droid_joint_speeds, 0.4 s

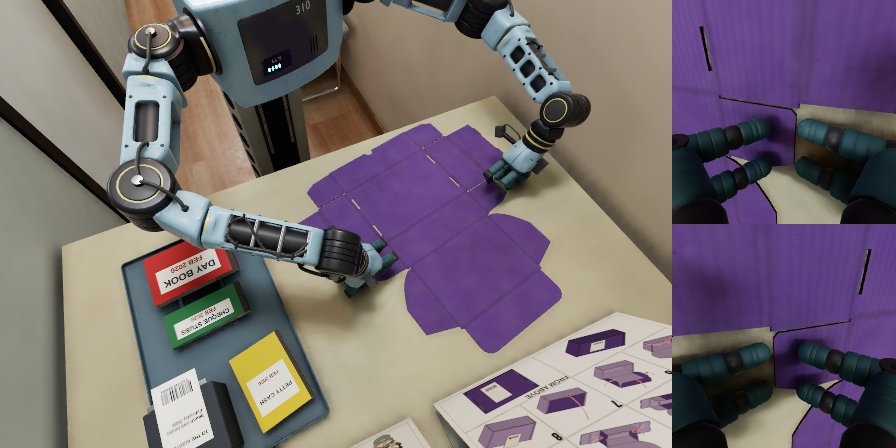R joints 81 38 -96 82 101 -62 -48, 539 -111 -1, 2 37 -93, 5 93 37, 19, tips 19 -18 109, 19 18 109, -19 18 109, -19 -18 109. L joints 71 47 -78 65 101 -78 -79, 560 267 -1, -3 -38 -93, 5 92 -38, 19, tips 19 18 109, 19 -18 109, -19 -18 109, -19 17 109. Torso joints 642. Base. Camera 716 -313 706, -40 26 -88, 60 80 -3

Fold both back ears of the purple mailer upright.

[0.00, -0.04, 0.00, -0.03, 0.00, 0.00, 0.01, 0.82, 0.000, 0.000, 0.000, 0.000, 0.000, 0.000, 0.000, 0.000, 0.000, 0.000, -0.003, 0.000, 0.00, -0.02, 0.00, 0.00, -0.01, 0.01, 0.02, 0.82, 0.000, 0.000, 0.000, 0.000, 0.000, 0.000, 0.000, 0.000, 0.000, 0.000, 0.003, 0.003, -0.001, 0.000, 0.000, 0.000]
